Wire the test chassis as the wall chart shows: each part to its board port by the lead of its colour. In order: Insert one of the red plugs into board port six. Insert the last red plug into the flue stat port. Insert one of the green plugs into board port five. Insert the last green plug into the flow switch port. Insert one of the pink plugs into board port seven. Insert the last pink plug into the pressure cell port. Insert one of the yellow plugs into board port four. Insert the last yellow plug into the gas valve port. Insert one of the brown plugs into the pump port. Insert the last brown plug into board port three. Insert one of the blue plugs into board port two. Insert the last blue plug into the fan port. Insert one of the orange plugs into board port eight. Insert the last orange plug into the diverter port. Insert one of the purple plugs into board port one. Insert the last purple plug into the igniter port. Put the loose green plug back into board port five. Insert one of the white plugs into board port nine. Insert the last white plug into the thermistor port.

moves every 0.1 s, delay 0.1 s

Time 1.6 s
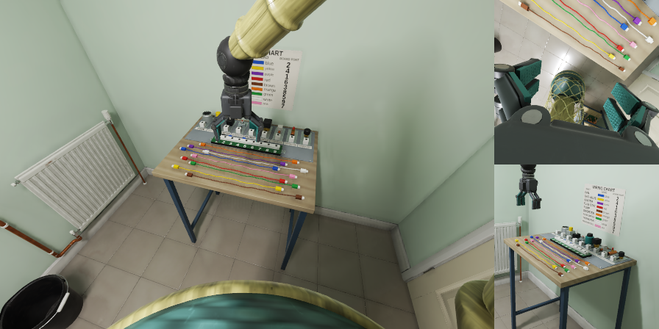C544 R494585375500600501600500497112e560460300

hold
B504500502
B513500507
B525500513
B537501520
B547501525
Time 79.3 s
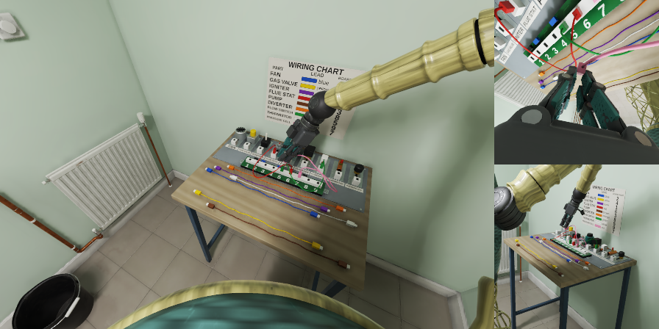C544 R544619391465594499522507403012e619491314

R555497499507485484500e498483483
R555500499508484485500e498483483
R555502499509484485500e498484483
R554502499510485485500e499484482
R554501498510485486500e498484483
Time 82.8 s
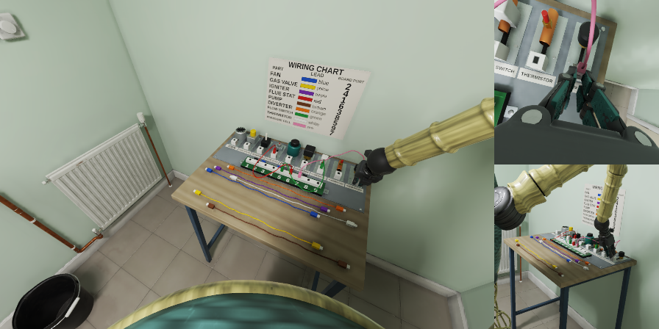C544 R622651389521587545589503454012e637499306

R500505500e499502503
Re498501502
hold
hold
R500505500
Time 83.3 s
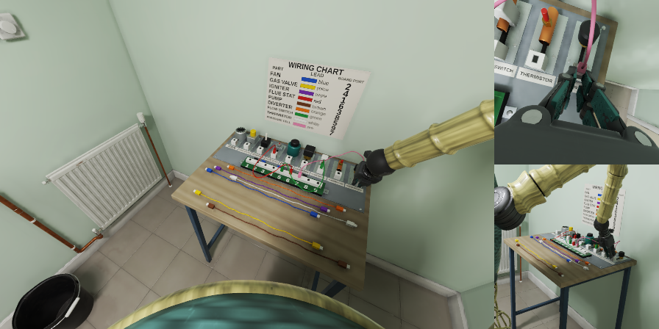C544 R622651389521587545589503454012e637499306

R500507500
R500509500
R500511500
R500511500
R500508500
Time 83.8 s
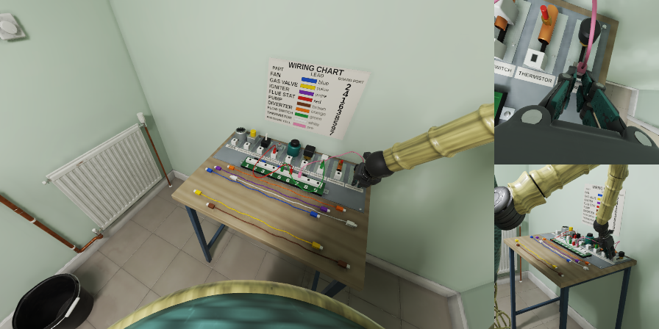C544 R622653389521586546589503454012e639502306

R500506500
R500504500
R500501500
R500499500
R500498500
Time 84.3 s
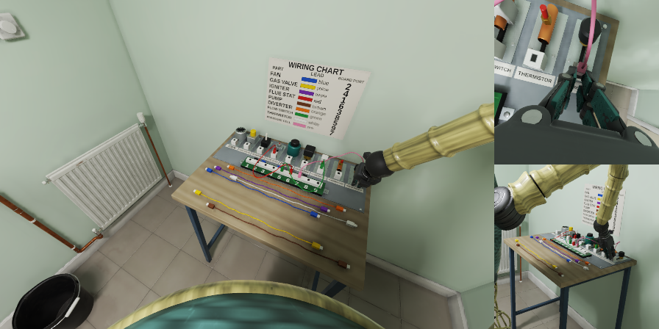C544 R622653388521587545589503454012e638501306

hold
hold
R500498500500500500514
hold
hold
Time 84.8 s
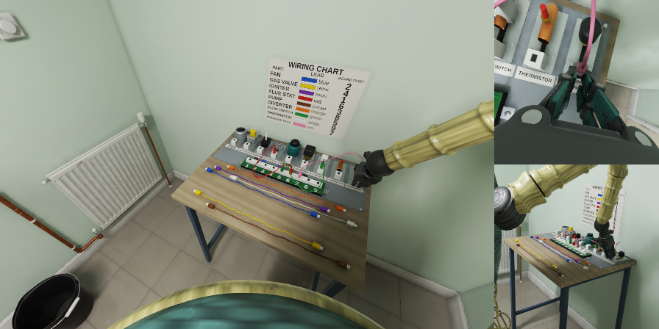C544 R622653389520587544589503454020e637500306

hold
R498496498
R497490494
R495480489
R493470485
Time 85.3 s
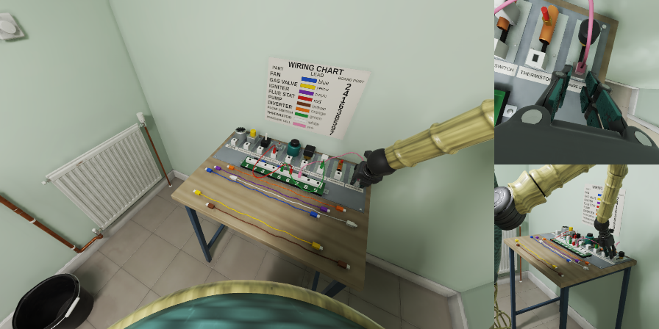C544 R621650387520587544589503454026e636496303

R490463483e481464480
R487462481499501500500
R479464483497503502503
R467470487495507504500
R457479493494510506506
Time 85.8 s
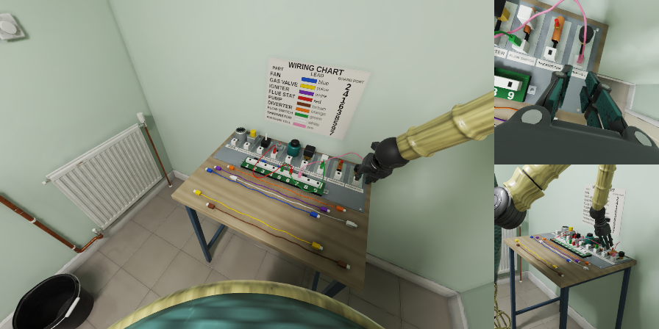C544 R615633378520588543588504452026e626480294

R451488497492512508500e458482510
R449492499491513509504e482495508
R448494499491514510500e499504507
R446494499491514511504e508509508
R443493500491514511500e509512510
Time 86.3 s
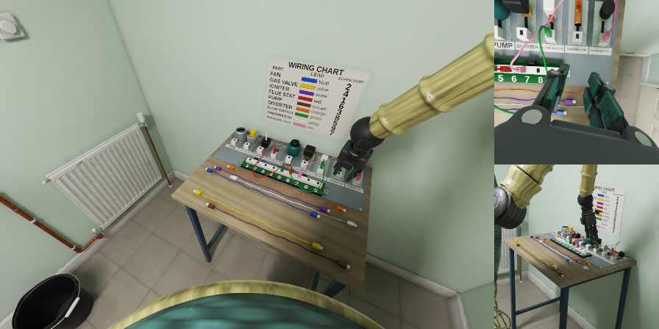C544 R587624376513596525572508431039e609472299

R443493500490514511500e506512513
R443493500490514511503e503513516
R444493500491514511505e501513517
R444495500492515511500e499513518
R443497500493515512500e496513518
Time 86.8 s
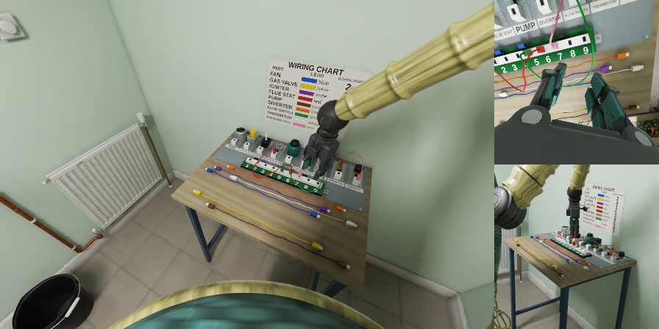C544 R560621375501600508552506415046e609477305

R443499500494514512500e494512518
R443500500495514512503e492512519
R443502500495514512500e489512519
R443504500496514512500e487512520
R443507500498515512500e485510519
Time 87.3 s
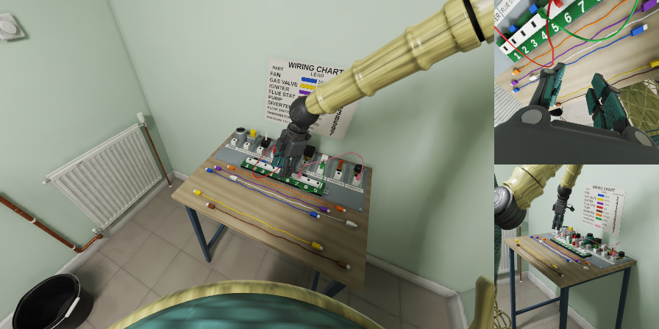C544 R530620375481598499526504404049e603482315

R443508500499515513503
R444510500500515513500
R445511501501515512500
R444512500501514512500e468507518
R444512500501514512500e465508518
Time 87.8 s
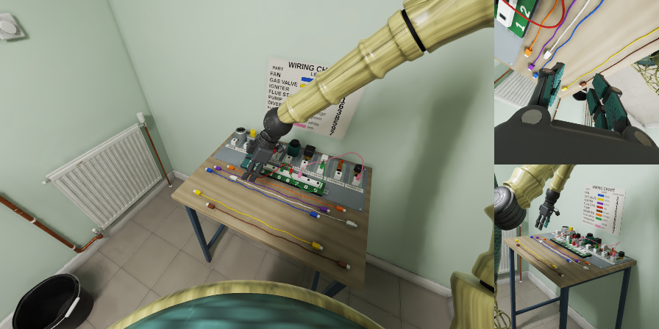C544 R497625376460591507495505400052e585486326

R446512501502515512500e461507516
R445512501502515512500
R445512500501515512500
R447514500501514512500
R451516500502513511500
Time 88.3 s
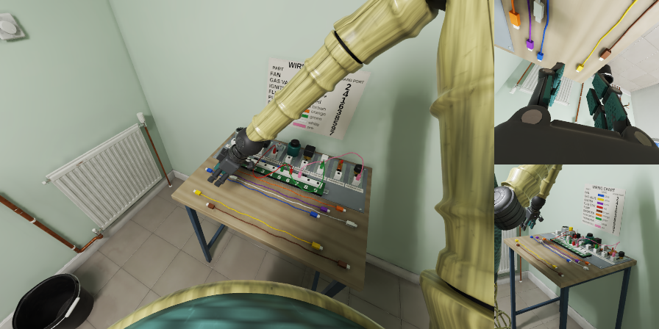C544 R471631376446582520470503405052e566489332

R459520500503511511500
R472527499503507511500e478531521
R485529500503504509500e493535523
R494525500503502507500e502531520
R499516499502501504500e506523514
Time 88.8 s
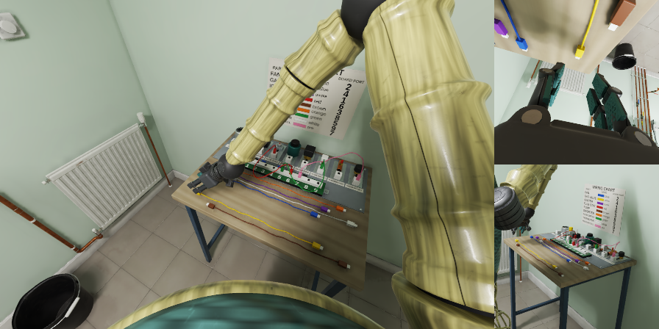C544 R452644376436569533454500411052e551504343

R499508498501500502500e504511507
hold
hold
hold
R500501501502500504495
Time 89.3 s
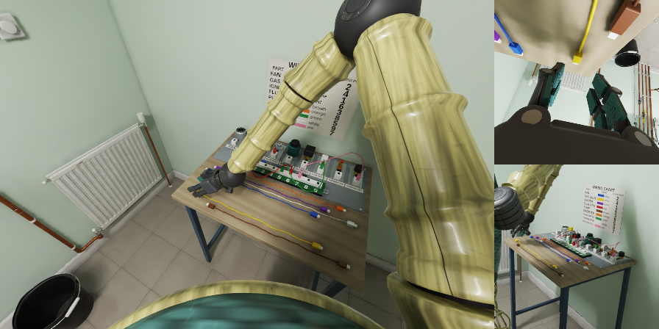C544 R452647376434567534454500411052e552507345

R500503502504500507487
R501506503505500510500
R499506503506500512490
R499506502507500513500
R499506502507500513495e528543514
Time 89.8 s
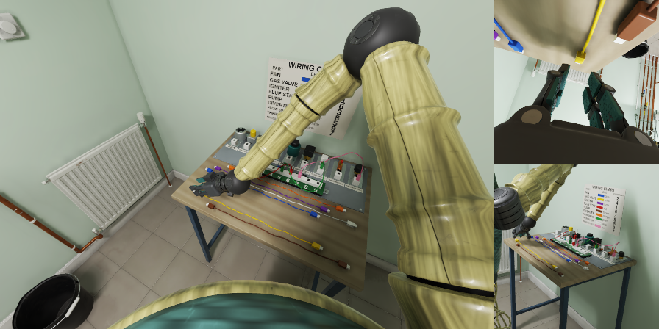C544 R451649377424552539454500411030e566525353

R500506502506500512500e523540511
R499507502505500510500e521539509
R499509501504500507500
R499510501502500504500
R498510501
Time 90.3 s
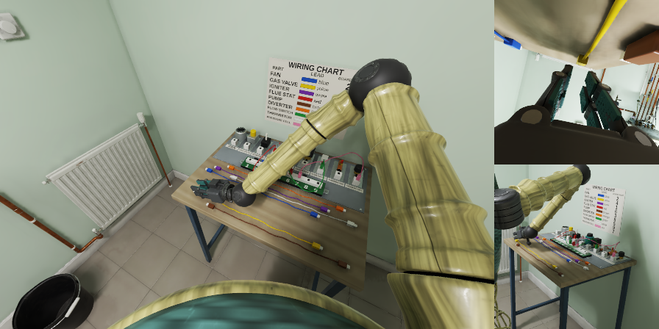C544 R451653378417536543454500411026e574540357

R498509500501500500497
R499505500
hold
hold
R500500500500500500485
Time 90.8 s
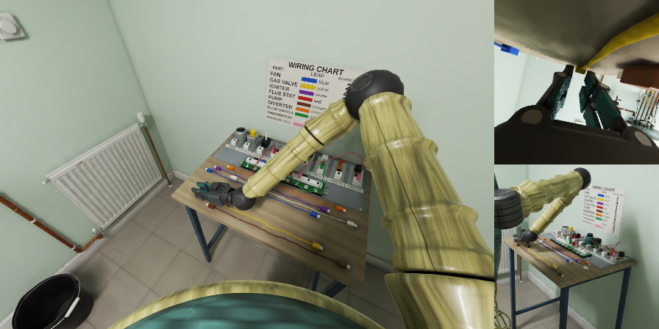C544 R451657379417534544454501411022e574545358

hold
hold
hold
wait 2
R500491500
R500482500
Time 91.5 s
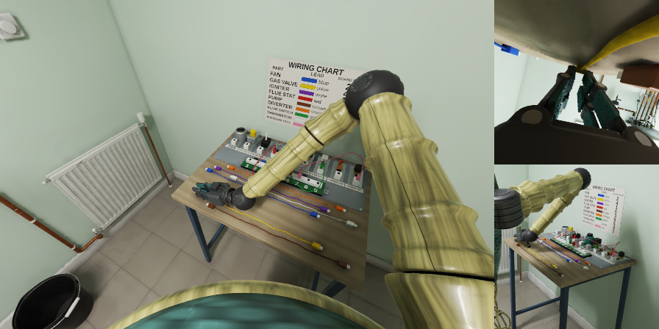C544 R451657379417534544454501411015e574545358

R501470500499500499500e503470492
R505462502498500498500e504457487
R514459507496500493500
R524462511493500487500
R534466516491500482500
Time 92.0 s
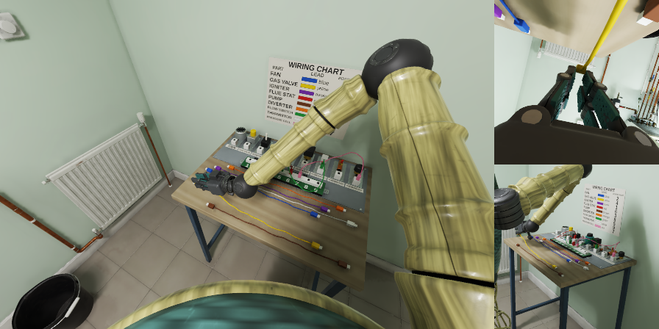C544 R455638381419542542454500411015e578518349

R539471518489500479500
R540475519488500478500
R541477520488500478500
R542479520488500477500
R544482520488500477500
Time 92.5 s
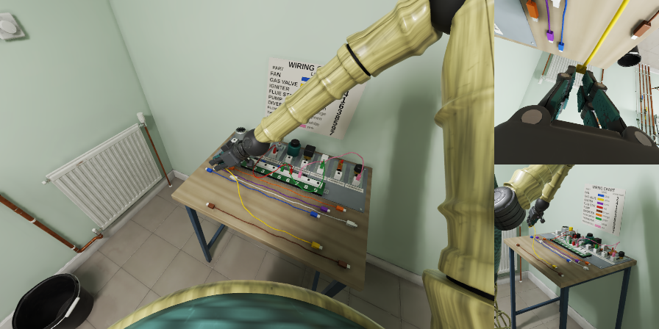C544 R477624391442575530454500411015e577489331

R544486520488500476500
R544489521488500476500
R544492521488500476500
R545495521488500475500
R546497521488500475500e460503505
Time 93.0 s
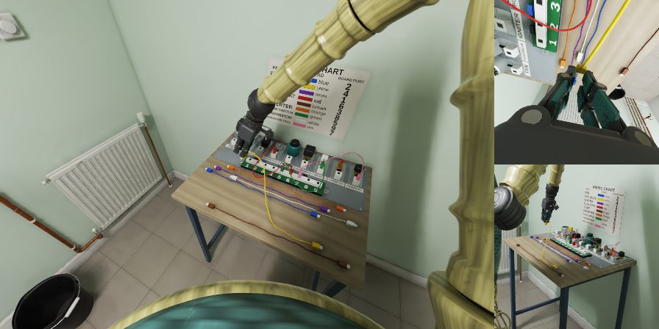C544 R498617400475596512454499411015e566480324

R545499521488500475500e462511511
R544502520488500476500e462517515
R541506519489500477500e463522518
R532516515492499481500e470526520
R523527511494499486500
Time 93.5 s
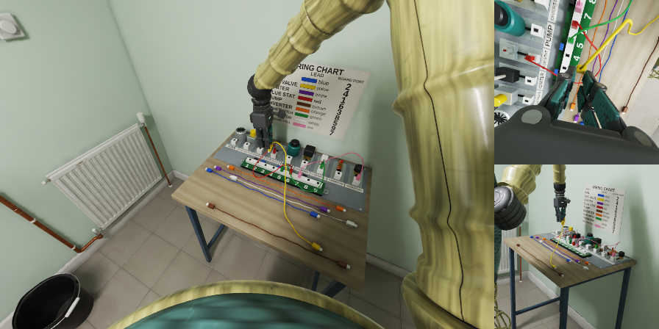C544 R524618412521597489453500412015e545489332

R513533505497500492500
R505533502
R500527500
R500520499
R500510499
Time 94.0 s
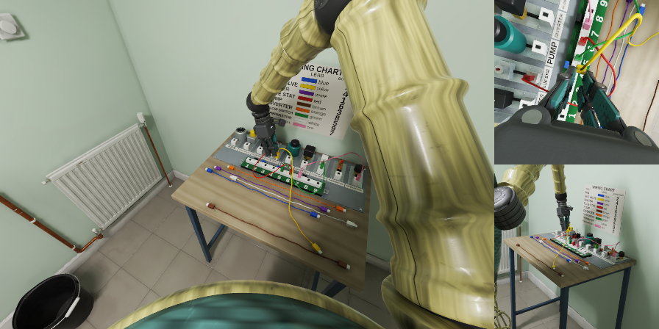C544 R529634414531594485454501411015e538499339

hold
hold
R498507502e503507505
R497515504499500500500
R497520505
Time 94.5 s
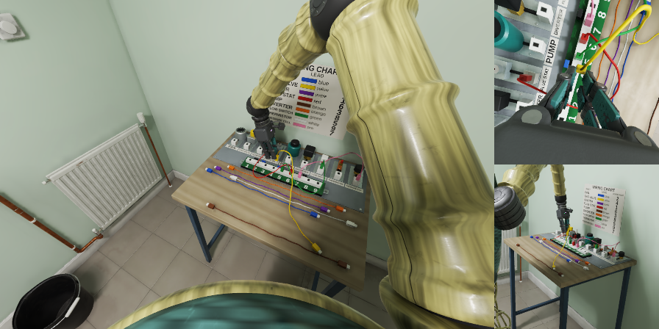C544 R529637415531594485454501411015e539503341

R496519504
R497515502
R498512500
R499510500
R500508500
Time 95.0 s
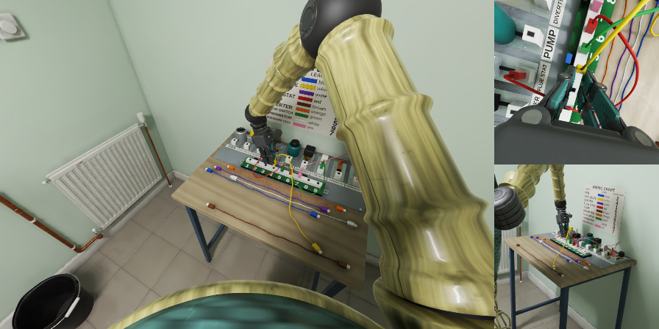C544 R527646416531594484454500411015e536509344

R500506500
R500505499
hold
R500504500
hold
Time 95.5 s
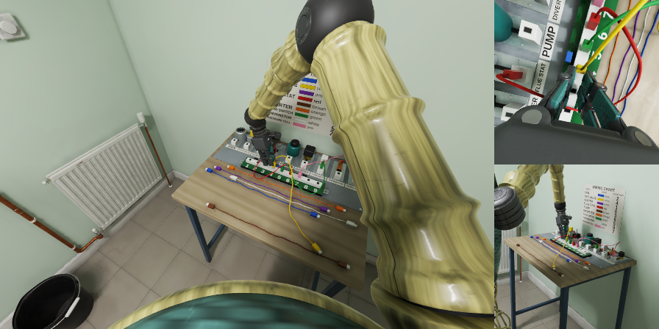C544 R527648416531594485454501411015e536510345

hold
hold
R500505499
R500507499
R501509500
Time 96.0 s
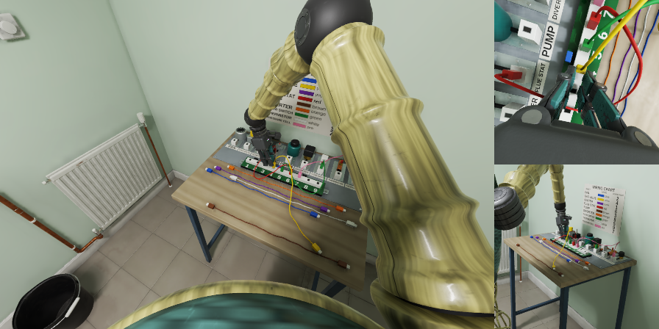C544 R527649416532594484454501411015e535510345

R501511500501500502500e507505504
R501511499
R501508499
R500506499
R500504500
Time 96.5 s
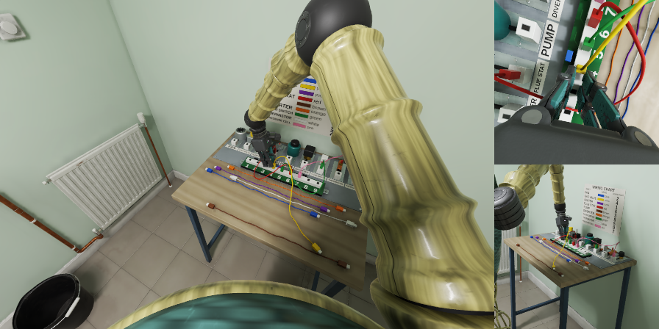C544 R527650416531594485454501411015e536511346

R501501500
R501499500
R501498500500500501500
hold
R500498500
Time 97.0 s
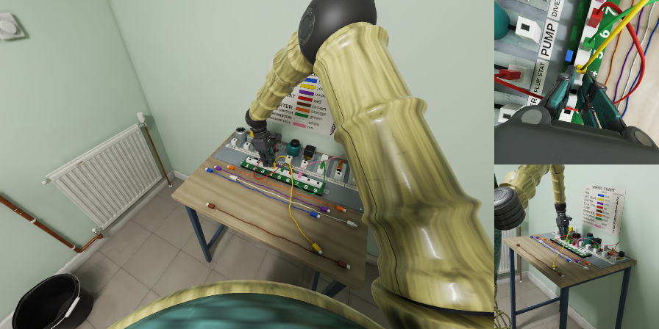C544 R527650416529594485454500411015e537510345

hold
hold
R500498500500500499511
hold
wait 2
R499497500
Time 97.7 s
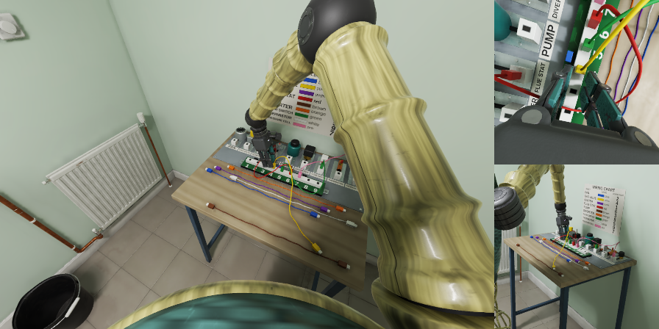C544 R528649416530594485454501411026e537510345

R496489501
R492477503
R489467505e501485492
R488460505500499501503e504482490
R489458503499497502500e504479487
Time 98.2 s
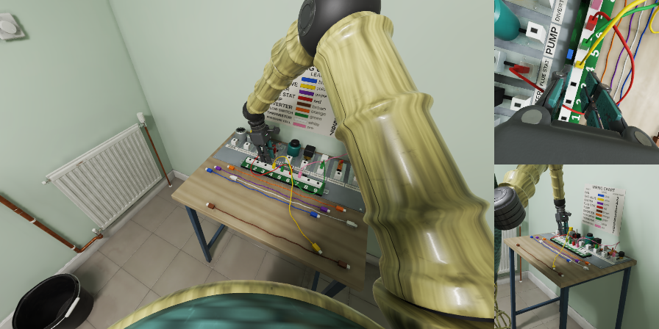C544 R524640417530594485454501411026e536506342

R493462495499490504505e512474485
R501470482498481507500e528469482
R509480472497475510507e542469481
R513489467497473511500e551473483
R514494465497471512506
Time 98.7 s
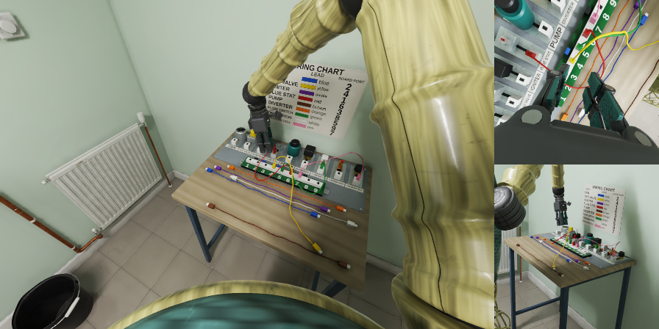C544 R524622409522597491484494401040e553487332

R514496465497471512500
R514495465496471512503
R514495464495471512500e566499486
R515497464495471511503e567506487
R515499464494471510500e563512489
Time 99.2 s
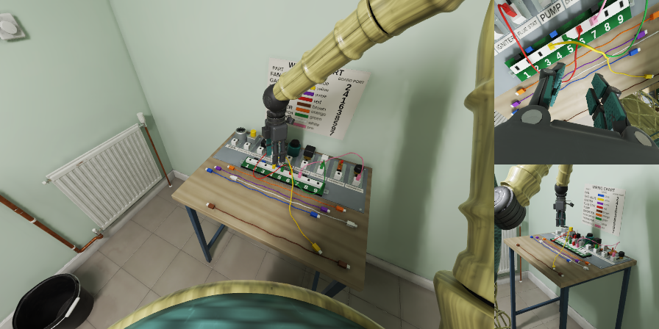C544 R531619390505600493541491409052e587483323

R514500464492471510503
R514502464491471509500
R515504463490471507504
R515506463489471506500e539523498
R515507463488471505503e533524501
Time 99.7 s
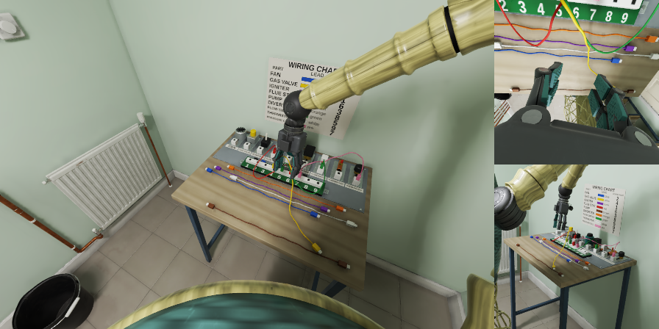C544 R539620370497598478584491446060e613492319

R515509463487472504500e524522503
R515510464487472502503e515519506
R515511464487471501500
R515513464486471500500
R515513464486472500500e497514512
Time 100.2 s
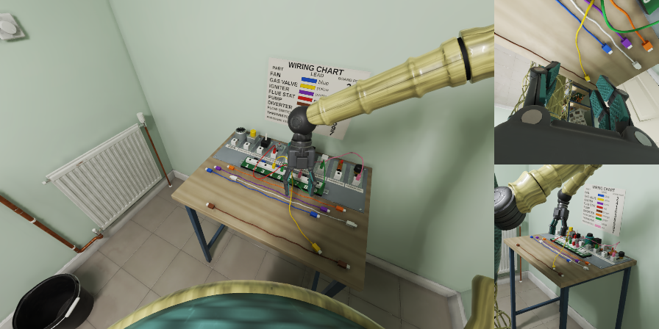C544 R548625350509591458600490500066e621501322

R515513465486472499500e495514514
R516513466486472499500e491513515
R514515467486473498500e488513517
R513518469487475498500
R510523476488480497500
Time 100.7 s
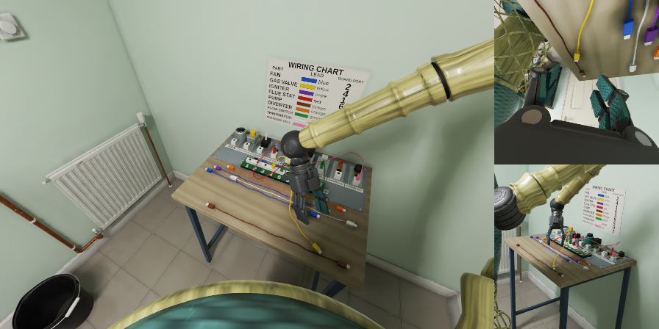C544 R556633332535578449585496552066e617508329

R507528484489487496500
R504528491492493496500e481525524
R501523496495497497500e487521518
R500514498497499498500e492513511
R500506499
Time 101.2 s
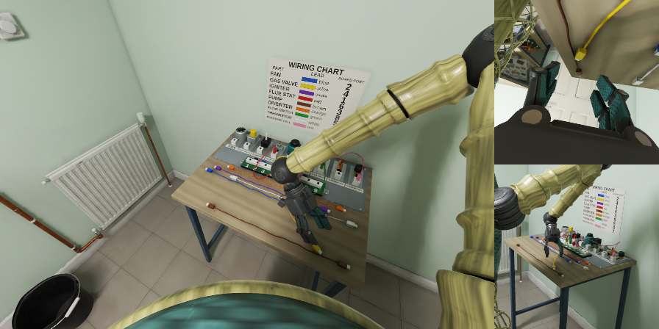C544 R559647325549567445575501567066e608519340

hold
hold
R501502499498502497489
R502504497495504495472
R502506496492506494500
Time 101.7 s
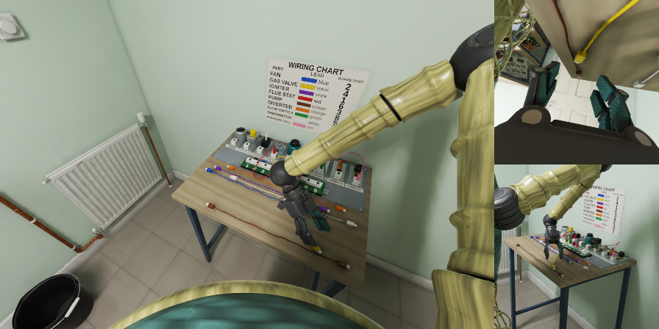C544 R559648325550564442576500565058e606521342

R502508495491507493481
R503509494491506493500
R503509495493505494494
R502510496496503496500e498515507
R501510497498501498500
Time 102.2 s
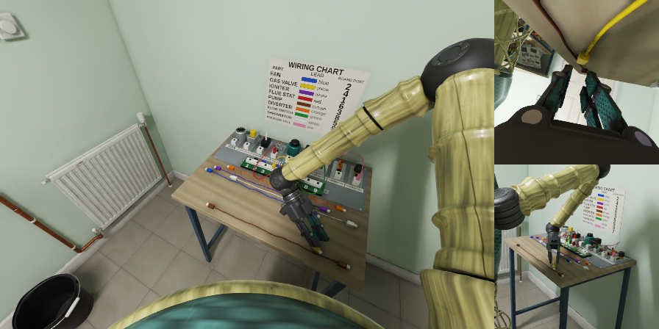C544 R561653322549549428583500556023e603530347

R501510498
R500508499
R500504499
hold
R500500500
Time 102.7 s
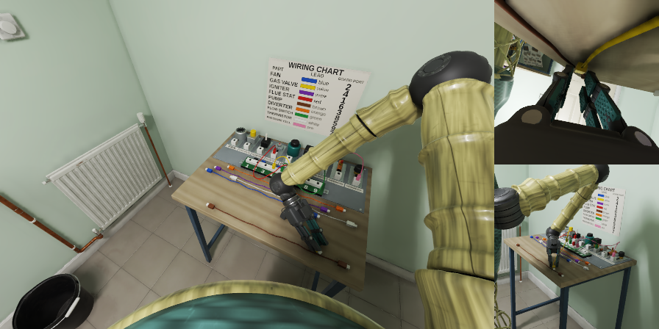C544 R561657322550547427583500556023e602533348

R499500500500501500485
hold
hold
R500500500
hold
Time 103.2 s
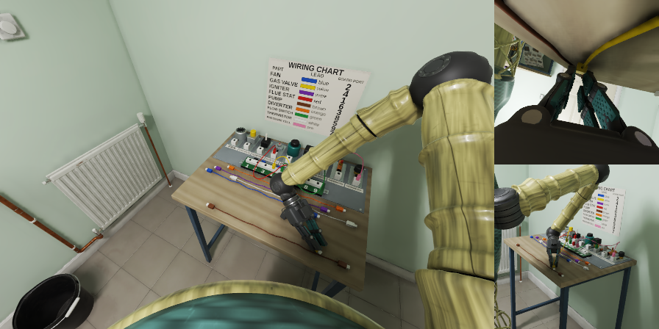C544 R561657322549547427583500555015e602533348

hold
R500492500
R500482500
R499470501e507479489
R497462506501499501500e509474485
R493463519504498504500e507471484
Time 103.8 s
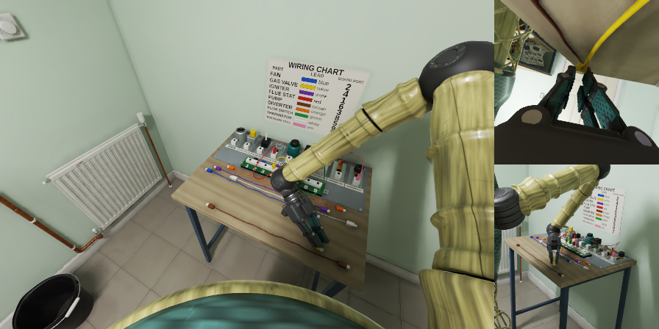C544 R561649322549548427583500555015e604527345

R488467531507497506500e505472485
R483473541510496508500e502477488
R482480546511495510500e501483491
R481482550512495511500e501486492
R481483550513495511500e501488493
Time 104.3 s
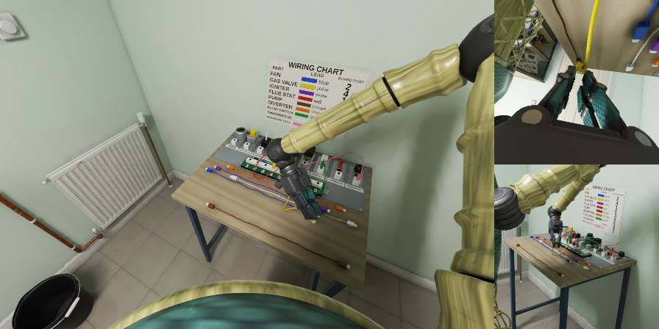C544 R554633340546564438579502561015e606514338

R480483550514495511500e501490494
R480483549513495511500e502493495
R480484550513495511500e502496496
R480486551513495511500e502498498
R480489551513495512500e502501500
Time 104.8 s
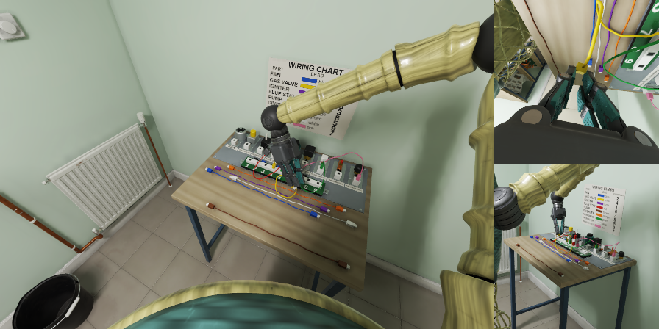C544 R544623367535584459573503568015e607509335

R479491551513495513500e503504501
R479493551513495513500e503508503
R479495553512495514500e503512505
R479499552511495514500e503516507
R479501552512495514500e503518508
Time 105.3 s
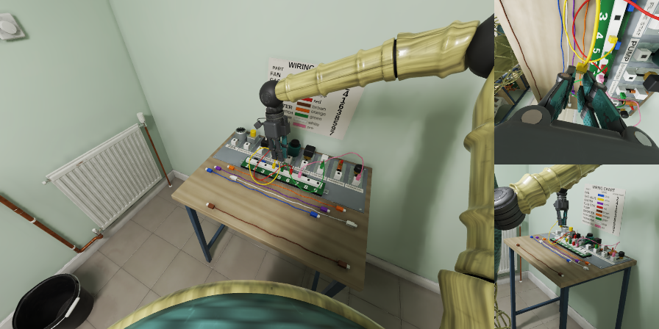C544 R531617398514598484565503576015e607514338

R479502552512495515500e504521509
R479502552512495515500e503523510
R479503552511495515500e501525511
R478503553511495515500e499528512
R478503552511496515500e498530512
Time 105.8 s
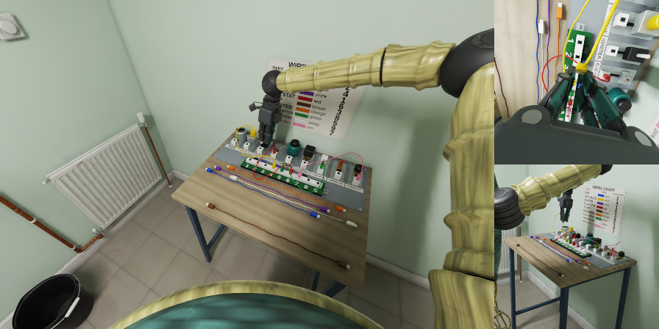C544 R521618424491600501557504582015e607524343

R479504551511496515500e497531512
R480505551512495515500e496534513
R480508549511496514500e494536512
R484518537509497511500e493536512
R489528524506498508500
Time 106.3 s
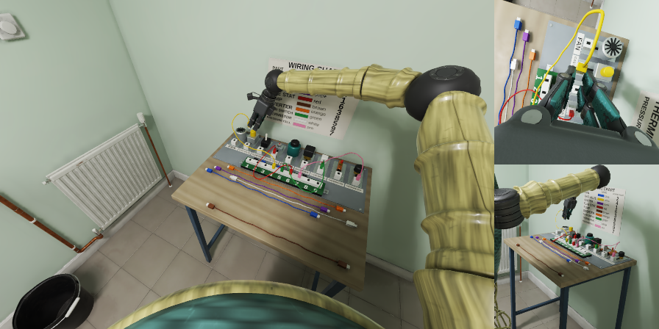C544 R509620453463591518548502588015e602545351

R495533512
R498534504502500502500
R499528500
R499520499
R500510499
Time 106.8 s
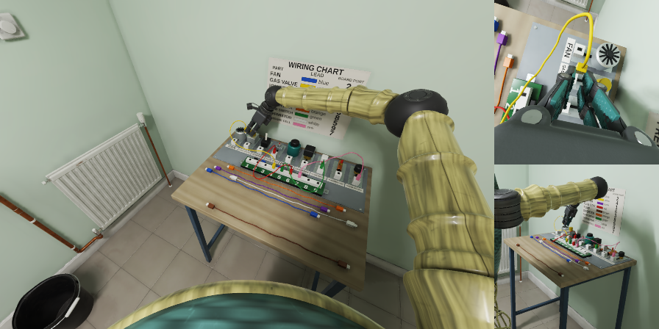C544 R507636458458588521546501589015e600555353

Re502506500
hold
hold
R501506498
R502513496
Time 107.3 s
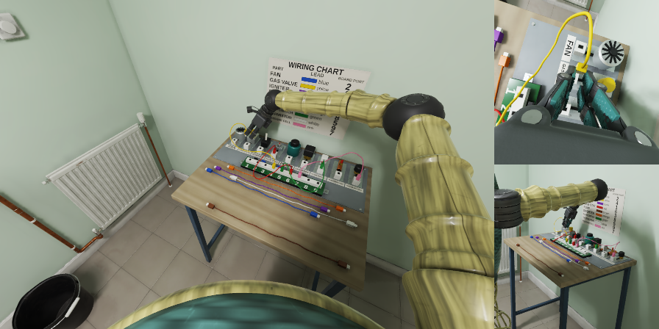C544 R507638458458588521546501589015e601557354

R503519495
R503519496500500499500
R502517497
R500513498
R500510499
